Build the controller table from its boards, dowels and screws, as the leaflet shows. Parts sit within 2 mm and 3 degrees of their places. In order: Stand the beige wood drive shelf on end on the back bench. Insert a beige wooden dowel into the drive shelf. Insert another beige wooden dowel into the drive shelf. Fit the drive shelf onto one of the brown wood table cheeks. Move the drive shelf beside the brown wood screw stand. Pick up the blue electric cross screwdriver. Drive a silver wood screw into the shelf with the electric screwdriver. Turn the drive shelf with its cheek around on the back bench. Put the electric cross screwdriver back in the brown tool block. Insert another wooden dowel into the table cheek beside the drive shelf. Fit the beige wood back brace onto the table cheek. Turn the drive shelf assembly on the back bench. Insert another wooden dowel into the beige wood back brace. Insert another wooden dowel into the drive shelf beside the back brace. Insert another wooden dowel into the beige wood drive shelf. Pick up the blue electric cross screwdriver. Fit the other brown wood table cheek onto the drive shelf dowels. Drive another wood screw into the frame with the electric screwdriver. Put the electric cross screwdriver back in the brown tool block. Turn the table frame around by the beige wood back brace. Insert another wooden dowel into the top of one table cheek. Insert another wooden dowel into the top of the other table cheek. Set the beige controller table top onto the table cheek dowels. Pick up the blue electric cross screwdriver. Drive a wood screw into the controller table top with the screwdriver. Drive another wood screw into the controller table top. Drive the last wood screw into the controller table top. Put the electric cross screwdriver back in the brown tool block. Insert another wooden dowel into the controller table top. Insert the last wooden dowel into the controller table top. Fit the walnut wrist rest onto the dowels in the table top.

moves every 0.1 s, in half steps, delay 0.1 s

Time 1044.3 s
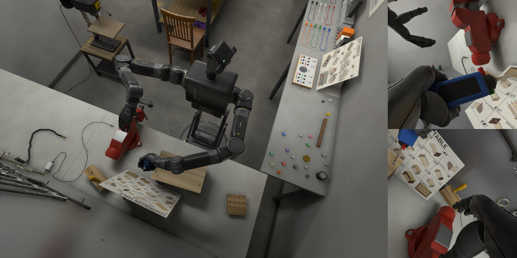C566 R407761382485599507458500409096t515488623i521605624m504606625r487607621l472604602e392735469 L430765316425553460549502413005t513466623i520438624m505454621r487444621l472444609e551742334

L504516502t504467484m499503499r501504499
L504524502r501502500
L501528501i501518494m501505498e499512501
L501534501e499514499
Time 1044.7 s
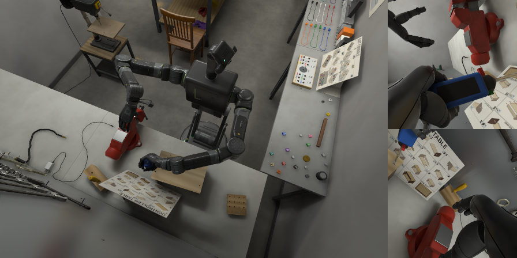C566 R407761382484599507458500409096t515488623i521605624m504606625r487607621l472604602e392735469 L431765316425552459549502413004t511466622i519439623m504454621r488445621l472444609e551743334

L501536499t508465483i501517495m500504499r501505498e499514499
L503538497
hold
L502538496i500518494r500503499
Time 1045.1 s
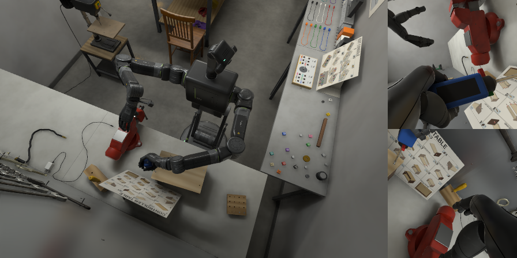C566 R407761383484599507458500409096t515488623i521605624m504606625r487607621l472604602e392735469 L431766316425552459549502413005t511466622i520438624m504454622r488445621l472444609e551743334

hold
L501538499
hold
hold
